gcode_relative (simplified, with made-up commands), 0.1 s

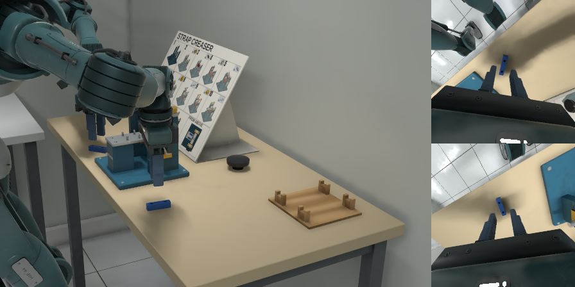R 287 -290 73, -1 0 -100, 24 97 0, 30. L 274 87 52, -1 0 -100, 77 64 -1, 30. Base. Camera -147 -1340 576, 45 82 -35, 88 -48 1

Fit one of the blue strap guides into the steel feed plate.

T1 G91 G1 X-0.2 Y-1.4 Z-6.5 A0.1 B0.1 C1.6 S30.4
